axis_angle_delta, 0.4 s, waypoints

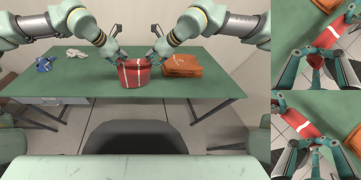R 519 -81 1082, 39 40 -83, 32 -91 -28, 3, tips 0 -12 144, 7 1 142, -10 4 144. L 520 71 1082, 40 -40 -83, -32 -90 28, 4, tips 0 11 143, 9 0 142, -9 -4 143. Base. Head 0 52. Camera 101 0 1363, 61 0 -79, 0 -100 0

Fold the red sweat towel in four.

right position: 1.8 0.0 -3.5; rotation: -0.51 -0.68 -0.52 0.1; gripper: 3.0; thumb: 0.0 2.6 -1.8; index: -3.0 -1.4 -2.9; middle: 3.4 -1.8 -3.1
left position: 1.9 0.1 -3.4; rotation: 0.70 -0.71 0.09 0.1; gripper: 2.7; thumb: 0.0 -2.3 -1.6; index: -3.1 1.3 -2.8; middle: 3.2 1.6 -2.8
base: 0.0 0.0 0.0
head: -0.2 0.0
